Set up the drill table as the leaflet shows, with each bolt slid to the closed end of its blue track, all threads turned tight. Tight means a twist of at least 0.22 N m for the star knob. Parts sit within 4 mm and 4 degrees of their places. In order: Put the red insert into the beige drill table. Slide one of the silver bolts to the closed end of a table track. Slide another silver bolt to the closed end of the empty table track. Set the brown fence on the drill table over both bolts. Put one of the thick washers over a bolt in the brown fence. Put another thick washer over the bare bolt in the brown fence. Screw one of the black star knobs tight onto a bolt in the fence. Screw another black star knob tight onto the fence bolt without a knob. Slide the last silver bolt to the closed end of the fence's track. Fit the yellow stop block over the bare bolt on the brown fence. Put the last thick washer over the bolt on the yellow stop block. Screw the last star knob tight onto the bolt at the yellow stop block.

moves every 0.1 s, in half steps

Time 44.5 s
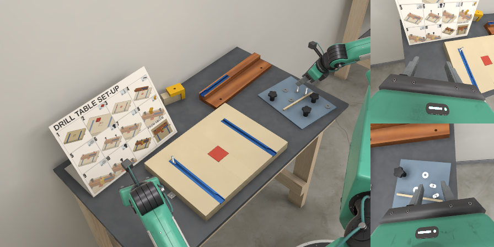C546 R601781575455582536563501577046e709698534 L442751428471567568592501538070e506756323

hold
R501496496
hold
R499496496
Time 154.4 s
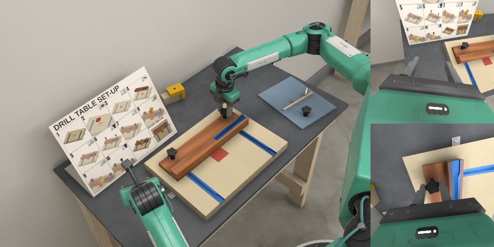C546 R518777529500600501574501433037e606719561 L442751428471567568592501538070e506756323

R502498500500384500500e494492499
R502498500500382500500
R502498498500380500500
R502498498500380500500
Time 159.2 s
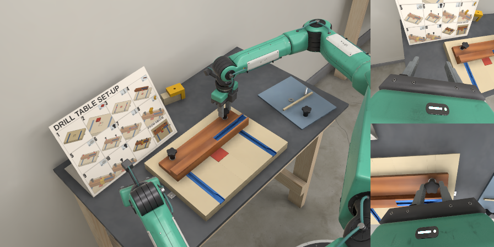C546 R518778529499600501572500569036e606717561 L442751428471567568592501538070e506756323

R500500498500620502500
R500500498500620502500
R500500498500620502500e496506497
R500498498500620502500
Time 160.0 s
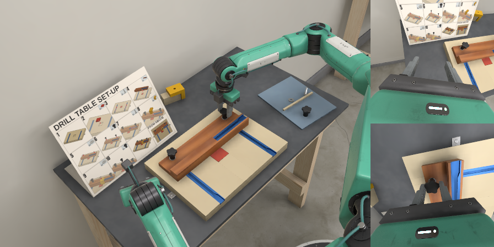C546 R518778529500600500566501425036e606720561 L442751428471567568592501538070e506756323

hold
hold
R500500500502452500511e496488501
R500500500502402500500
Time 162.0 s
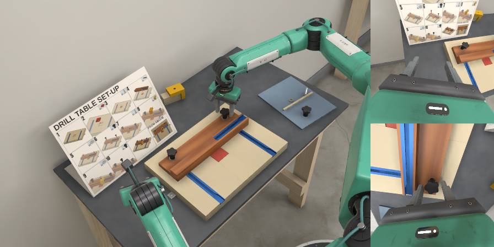C546 R518778529499600500407499537047e605714561 L442751428471567568592501538070e506756323

R502498498500380500500
R502498498500380500500
R502498500500380500500
R502498500502382500500e496494499
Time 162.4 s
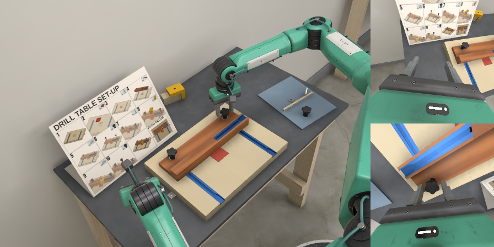C546 R518778529499600500413499451047e606714562 L442751428471567568592501538070e506756323

R502498498502382500500
R502498498500382498500
R500498498500382498500
R500498498500388500500
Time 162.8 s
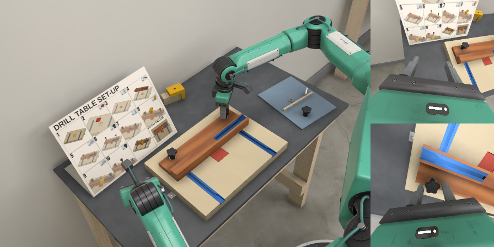C546 R518778529499600500482500402047e605713562 L442751428471567568592501538070e506756323

R502498498500430500500
R502498498500474500500
hold
hold
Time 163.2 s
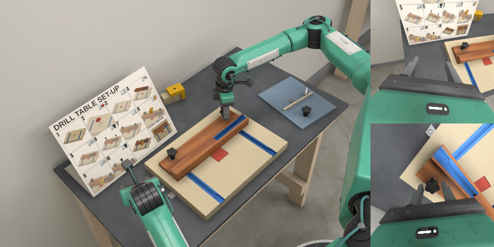C546 R518778529499600500513500401047e605713562 L442751428471567568592501538070e506756323

R502498500500550500482e496494499
R502498500500598500500
R502498498500616500500
R502498500502620500500
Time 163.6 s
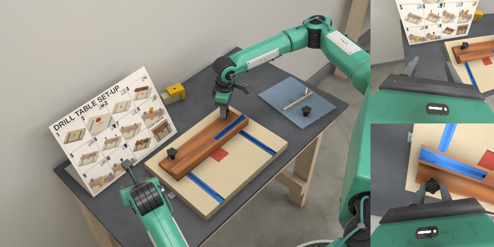C546 R518778529499600500458500409037e605713562 L442751428471567568592501538070e506756323

R502498498500620500500
R502498498500618502500
R502498498500620502500e498498500
R500498498500618502500
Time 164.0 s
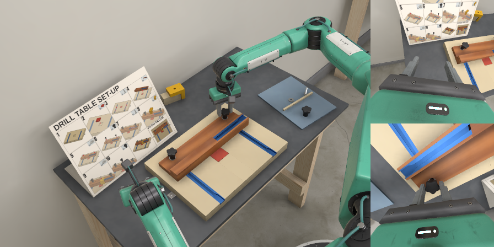C546 R518778529499600501403499475037e606714562 L442751428471567568592501538070e506756323

R500498498500620500500
R500498498500618500500
R500498498500618502500
R500498498500618502500
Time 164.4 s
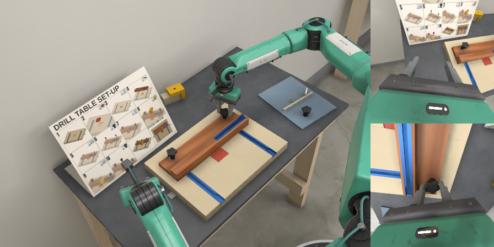C546 R518778529500600501419499558037e605715561 L442751428471567568592501538070e506756323

R500498500500618502500
R500498500500620502500e500500500
R500498500502620502500
R500498498502620502500
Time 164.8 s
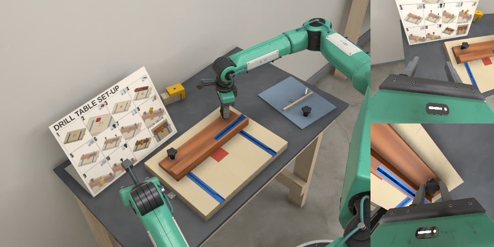C546 R518778529500600500493500600037e605715561 L442751428471567568592501538070e506756323

R502498498500620502500
R502498498500620502500
R500498498500618502500
R500498498500618500500e496500499
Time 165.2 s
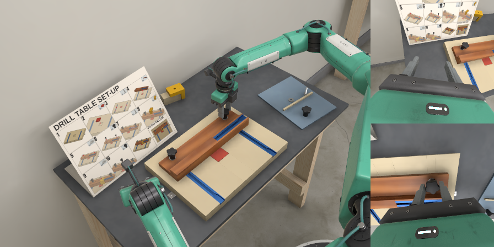C546 R518778529499600501572500569037e606717561 L442751428471567568592501538070e506756323

R500498498500620502500
R500498498500618502500
R500498498500618502500
R500498498500618502500
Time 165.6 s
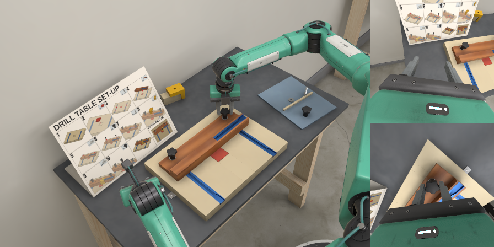C546 R518778529500600501599500488037e606718561 L442751428471567568592501538070e506756323

R500498498500618502500
R500498498500612502500e494506497
R500498500500572502500
hold
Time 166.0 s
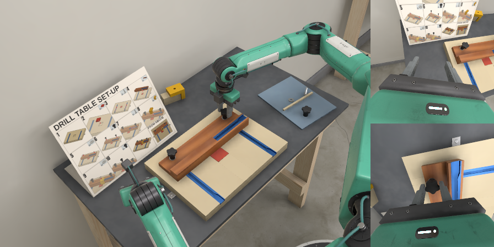C546 R518778529500600500566500425037e606719561 L442751428471567568592501538070e506756323

R500498500
hold
R500498500502492502510
R500498500502452502500
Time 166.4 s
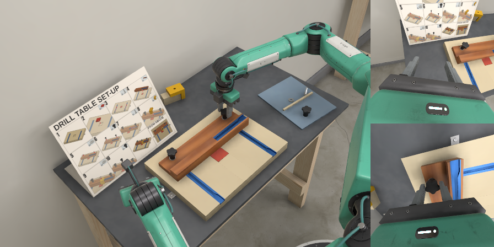C546 R518778529499600500566501425046e606719561 L442751428471567568592501538070e506756323

R502498498500408500500
R502498498500384498500
R502498498502380500500e492492499
R502498498502380500500
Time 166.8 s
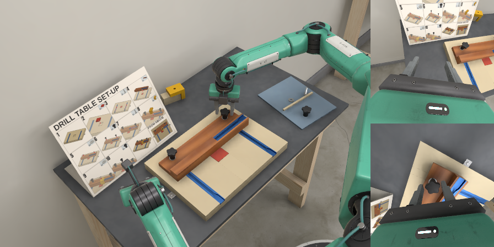C546 R518778529499600501600501491047e606718561 L442751428471567568592501538070e506756323

R502498498500380500500
R500498498500380500500
R500498500500382500500e492490499
R502498498500380500500
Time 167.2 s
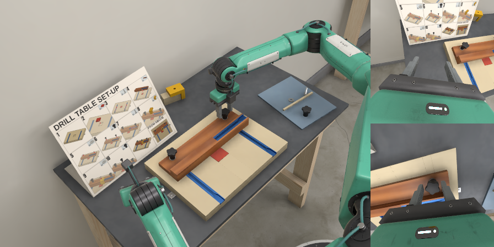C546 R518778529499600500570500572047e606717561 L442751428471567568592501538070e506756323

R502498498500382500500
R502498498502384500500
R502498500502382500500
R502498498500380498500
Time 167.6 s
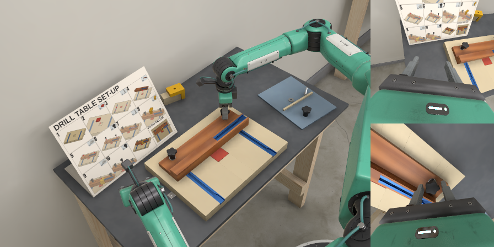C546 R518778529499600501490499599047e606716561 L442751428471567568592501538070e506756323

R502498498500382498500e494492499
R500498498500382500500
R502496500500380500500
R502498498500380500500
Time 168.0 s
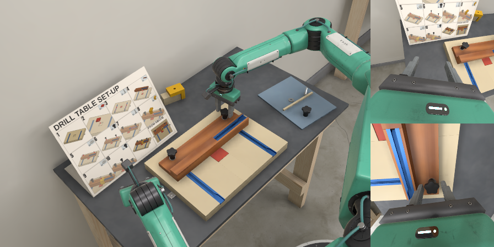C546 R518778529499600501417499556047e606715561 L442751428471567568592501538070e506756323

R502498498500380500500
R502498498500382500500e494492499
R502498498500382500500
R500498500502382500500
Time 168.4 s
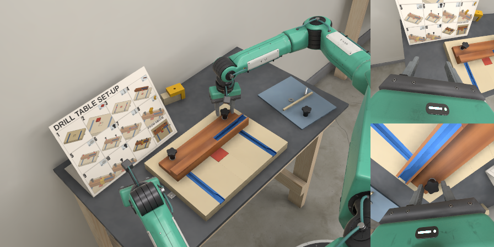C546 R518778529499600500404499472047e606714562 L442751428471567568592501538070e506756323

R502498498502380498500
R502498498500382498500
R500498498500382500500e494494499
R500498500500380500500
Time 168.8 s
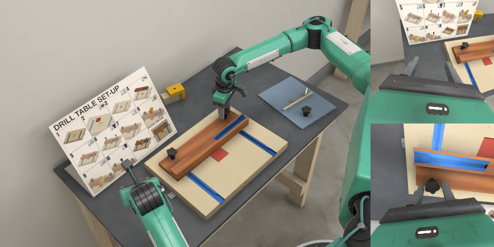C546 R518778529499600500461500408047e605713562 L442751428471567568592501538070e506756323

R502498498500390500500
R502498498500428500500
hold
R500498498502496500500
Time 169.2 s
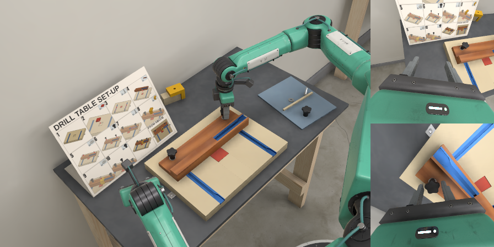C546 R518778529499600500513500401047e606713562 L442751428471567568592501538070e506756323

hold
R502498498
R502496500500508500479
R502496500500550500500
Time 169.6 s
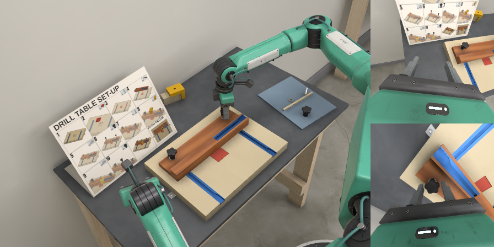C546 R518778529499600501511501401047e605713562 L442751428471567568592501538070e506756323

R502498498500594500500
R502500498500614500500e498498500
R502500498500618502500
R500500498500620502500
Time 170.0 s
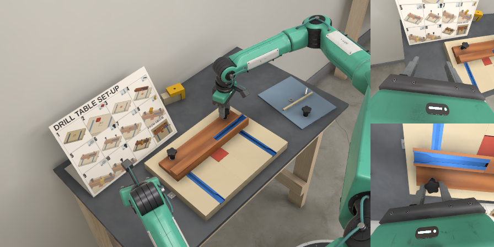C546 R518778529499600501439501421036e605712562 L442751428471567568592501538070e506756323

R500500498498620502500
R500500498498618502500
R500500498499618504500
R498500498499618504500e500500500
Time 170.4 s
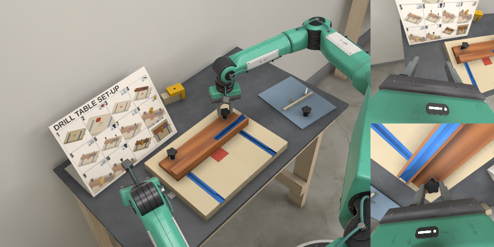C546 R518778529500600501400500496036e605714561 L442751428471567568592501538070e506756323

R498498498499620504500
R498498498500618502500
R498498498502620502500
R498498500501620504500
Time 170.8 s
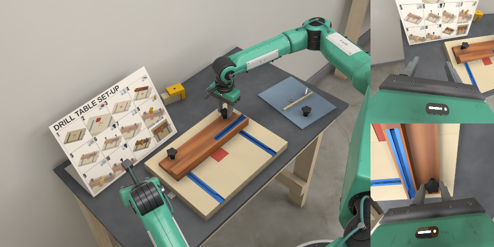C546 R518778529501600500433500574036e605715561 L442751428471567568592501538070e506756323

R498498500501620504500
R498498500502620502500
R498498500504618503500e496500499
R498498500504618503500
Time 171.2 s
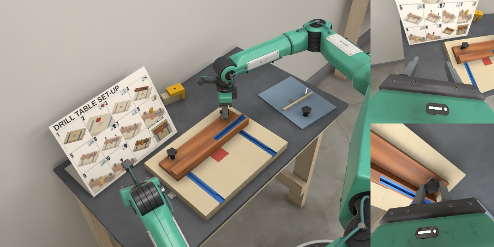C546 R518778529499600500515500599036e606716561 L442751428471567568592501538070e506756323

R500498500502620500500
R500498500502622500500
R500498500502620500500
R500498500500618500500e492504497
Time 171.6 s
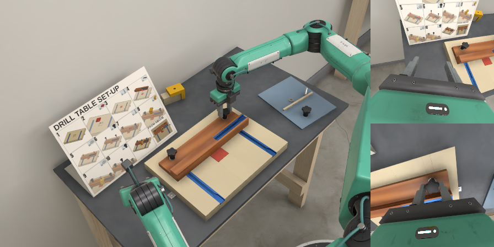C546 R518778529499600500585501553036e606718561 L442751428471567568592501538070e506756323

R500498500500616500500
R500498500500590500500
R500498500500558500500
R500498500500544500500
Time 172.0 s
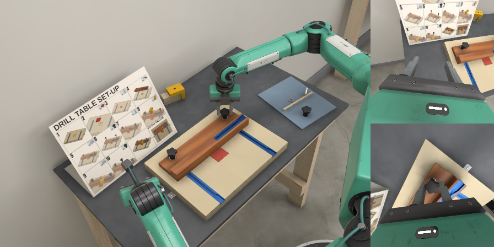C546 R518778529499600500600501490036e606718561 L442751428471567568592501538070e506756323

R500498500500542500500
R500498500500540500500
R500498500500540500500
R500498500500540500500
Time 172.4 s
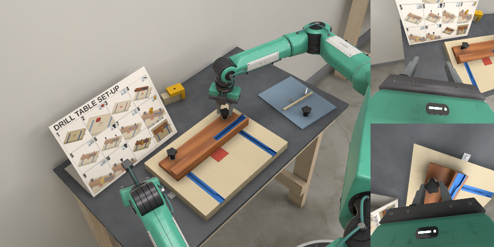C546 R518778529499600500592501462036e606719561 L442751428471567568592501538070e506756323

R502498500500542502500
R502498498500496500500
hold
hold
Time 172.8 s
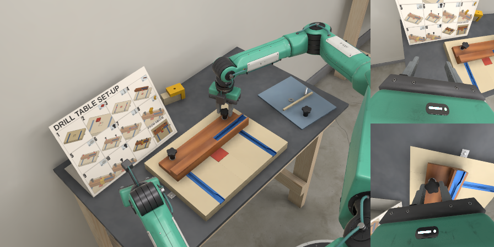C546 R518778529500600500590501456036e606719561 L442751428471567568592501538070e506756323

R500498498500496500500
hold
R500498498500500500500
R502498498500514500500
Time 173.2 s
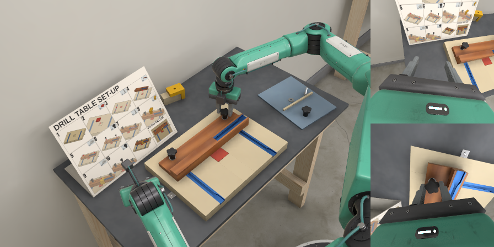C546 R518778529500600500590500457036e606719561 L442751428471567568592501538070e506756323

R502498498500530500500
R502498498500536500500
R502498498500530500500
R500498498500522500500
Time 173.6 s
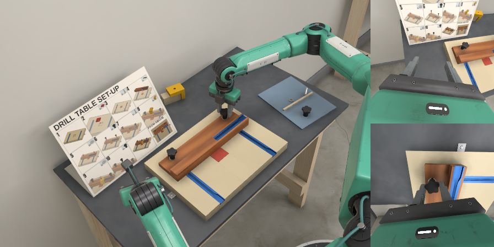C546 R518778529500600500580500440036e606720561 L442751428471567568592501538070e506756323

R500498498500514500500
R502498498500508500500
hold
hold
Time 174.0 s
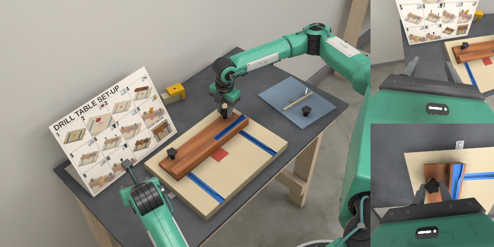C546 R518778529500600500576500435036e606720561 L442751428471567568592501538070e506756323

R502498498500504500514
hold
hold
hold
hold
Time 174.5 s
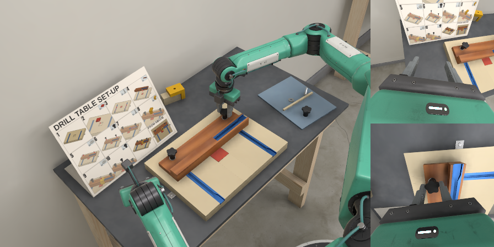C546 R518778529500600500576500435036e606720561 L442751428471567568592501538070e506756323

hold
hold
hold
R506490501502498500500
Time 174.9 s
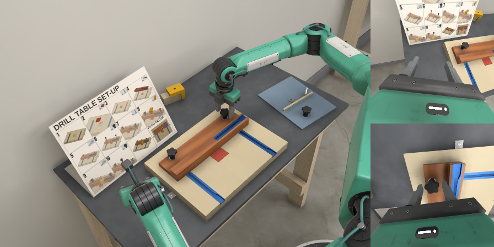C546 R518778529500600500575500434050e606720561 L442751428471567568592501538070e506756323

R515474505504492501500
R533466511506486501496
R552472519510478502500
R572482528514468500500
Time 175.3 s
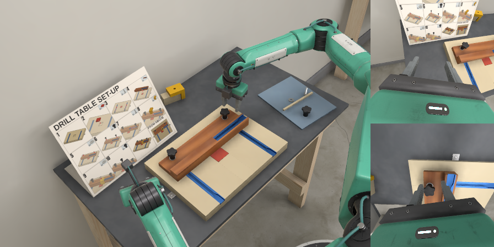C546 R526772532498600506583505445046e612717563 L442751428471567568592501538070e506756323

R591490535518458501500
R607494542520452501500
R610498543522450502500
R612500543522448502500
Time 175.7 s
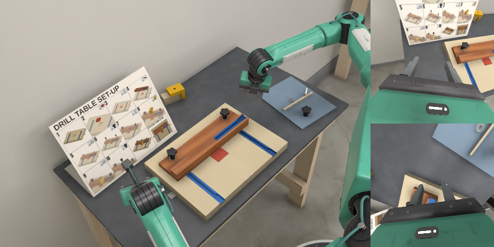C546 R548772542492598520597512479046e635713566 L442751428471567568592501538070e506756323

R610502543522448500500
R610502543524448500500
R609502540524448502500
R609500540522450502500
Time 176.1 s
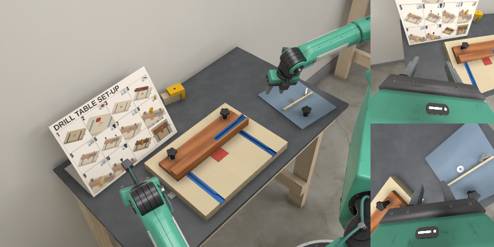C546 R572773552481593532597514519046e666707561 L442751428471567568592501538070e506756323

R611502541522450502500e647456431
R609502538522448502500e644452414
R607504538524448502500e632448402
R607508538524448500500
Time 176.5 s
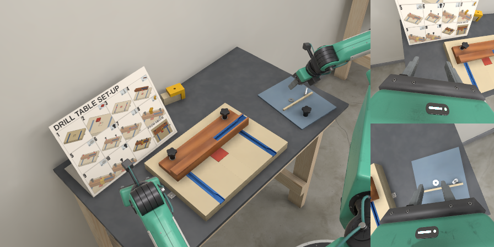C546 R595774561466586538583508556046e698696544 L443751428471567568592501538070e506756323

R604512535522450502500
R588520531518458501500
R556528517512474502500
R527528509506486501500
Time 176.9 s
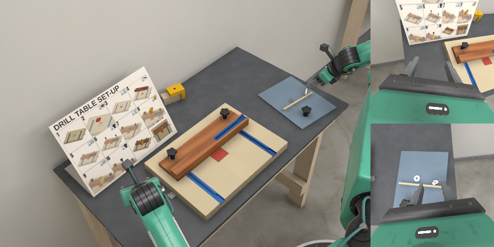C546 R610779566456582537565501576046e711686527 L443751428471567568592501538070e506756323

hold
R502504498
R501498496
hold
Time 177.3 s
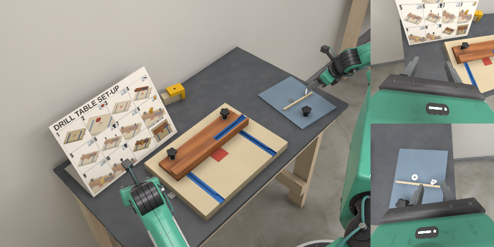C546 R611780567455582537564501577046e712686527 L442751428471567568592501538070e506756323

hold
hold
R498496498
hold
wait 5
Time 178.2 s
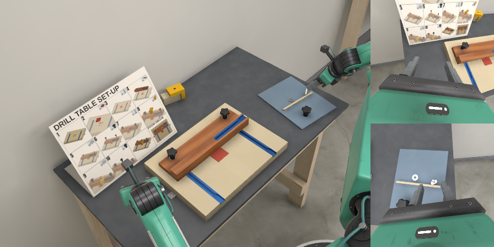C546 R611780567455582537564501577046e712686527 L442751428471567568592501538070e506756323

R488512510502496500475
R476528522502494500500
R476534522
R486534514500498498500
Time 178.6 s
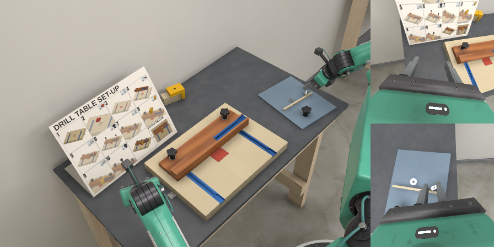C546 R606786571454581536562500578021e708690533 L442751428471567568592501538070e506756323

R493532507
R498530502
R500518500
hold
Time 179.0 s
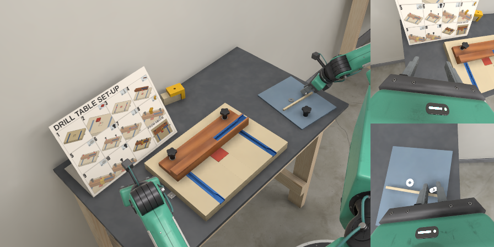C546 R605792572455582536562500579021e705693536 L442751428471567568592501538070e506756323

hold
R501496496500500500479
hold
R502498498
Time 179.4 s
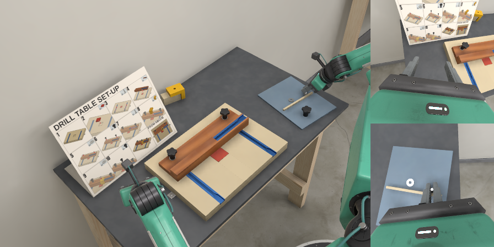C546 R605791571455582536562500579006e705693536 L442751428471567568592501538070e506756323

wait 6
R502498498
hold
hold
hold
R497476495
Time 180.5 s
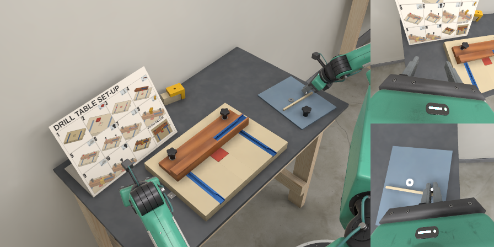C546 R606791572455582536562500579006e705693536 L442751428471567568592501538070e506756323

R491456490
R477450482500504500500
R460456473500508500500
R438462461500512500500
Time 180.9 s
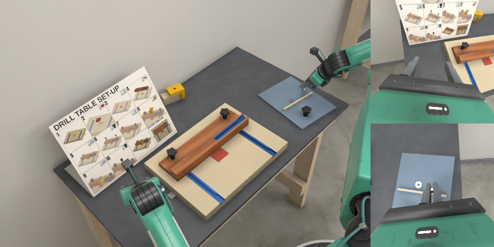C546 R601782568456582537564500577006e705692536 L443751428471567568592501538070e506756323

R421468450500514500500
R409472440500518500500
R405478438502518500500
R403480437502518500500
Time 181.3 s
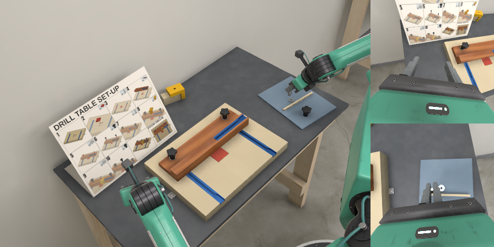C546 R582777557461582542573500568006e690701550 L442751428471567568592501538070e506756323

R403482437500518500500
R401482437500518500500
R403484435500518500500
R401482435502518500500e323528540
